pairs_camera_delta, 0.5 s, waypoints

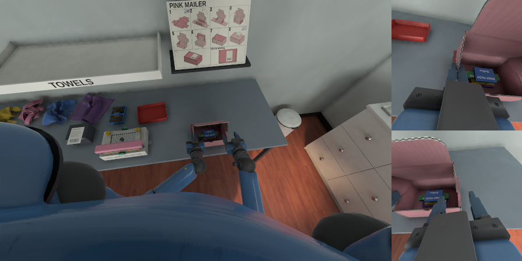R 190 32 819, -14 -55 82, 97 -22 2, 58. L -12 31 849, -11 -59 80, 99 -8 7, 6. Base. Head 10 60. Camera 856, 0 -50 -87

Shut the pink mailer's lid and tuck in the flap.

R: position x=-36 y=-44 z=-102 rotation rx=-11.9 ry=+19.1 rz=-38.9 grip=+12 | L: position x=+0 y=+0 z=+1 rotation rx=-0.4 ry=+0.0 rz=+0.0 grip=-6 | base forward=+0 left=+0 turn_left=+0.0 | head pan=-0.1 tilt=+0.0
